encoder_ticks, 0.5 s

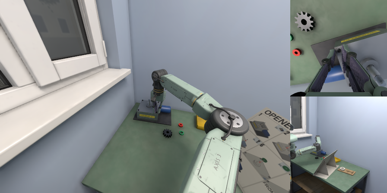R joints 31 102 -82 83 -79 100 -115, 783 110 101, 0 -1 -100, 21 98 -1, 16. Torso joints 602. Base. Camera 242 27 535, 82 26 -51, 30 -95 0
2403,3210,1117,2989,1149,3182,744,16,602,0,0,2048

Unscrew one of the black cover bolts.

2421,3251,1075,3004,1199,3143,1528,16,602,0,0,2048
